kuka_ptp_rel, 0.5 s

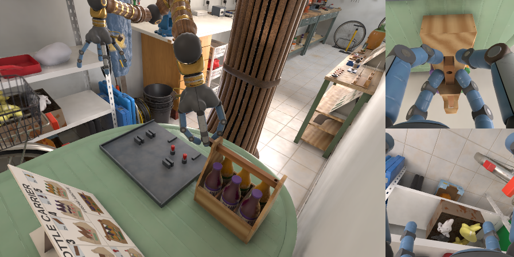R joints 57 46 -73 97 47 -102 39, 695 -332 942, 8 6 -100, 98 -21 7, 195, tips 0 -110 179, 109 0 179, 0 109 179, -109 0 179. L joints -41 86 116 101 -99 -49 0, 629 395 941, -8 38 -92, -61 -75 -25, 32, tips 0 26 179, 26 -2 178, 1 -26 178, -26 1 178. Torso joints 454. Base. Camera 1031 762 1384, -54 -59 -60, -78 62 10

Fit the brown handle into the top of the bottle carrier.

L: PTP_REL {A1 -4.68, A2 0.12, A3 0.23, A4 -0.47, A5 -2.00, A6 -1.26, A7 6.01}
L: GRIP(35.5)
L: SET_index({index_x 0.9, index_y 0.5, index_z 0.9})
L: SET_middle({middle_x -0.4, middle_y -1.2, middle_z 0.1})
L: SET_ring({ring_x -1.0, ring_y 0.5, ring_z 0.1})
